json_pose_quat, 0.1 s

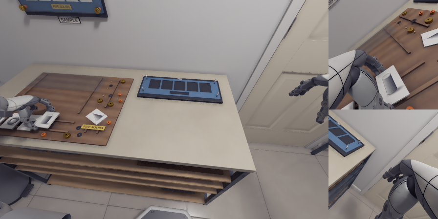R 514 -433 167, 0 0 -100, 100 9 0, 104, tips 9 -10 133, 25 112 135, 6 113 135, -11 113 131. L 443 553 47, 1 0 -100, -100 0 -1, 76, tips 11 -5 134, 25 -97 135, 7 -97 135, -11 -44 66. Base. Camera 131 9 516, 66 7 -75, 11 -99 0
{"right": {"position": [0.514, -0.433, 0.167], "rotation": [0.001, 0.674, 0.739, 0.001], "gripper": 0.104, "thumb": [0.009, -0.010, 0.133], "index": [0.025, 0.112, 0.135], "middle": [0.006, 0.113, 0.135], "ring": [-0.011, 0.113, 0.131]}, "left": {"position": [0.443, 0.553, 0.047], "rotation": [0.002, -0.707, 0.708, -0.002], "gripper": 0.076, "thumb": [0.011, -0.005, 0.134], "index": [0.025, -0.097, 0.135], "middle": [0.007, -0.097, 0.135], "ring": [-0.011, -0.044, 0.066]}, "base": [0.000, 0.000, 0.000]}

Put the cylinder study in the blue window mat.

{"right": {"position": [0.514, -0.433, 0.166], "rotation": [0.000, 0.674, 0.739, 0.001]}, "left": {"position": [0.464, 0.527, 0.078], "rotation": [0.006, -0.706, 0.708, 0.004], "gripper": 0.061, "thumb": [0.011, -0.016, 0.134], "index": [0.025, -0.092, 0.135], "middle": [0.007, -0.093, 0.134], "ring": [-0.011, -0.045, 0.063]}}
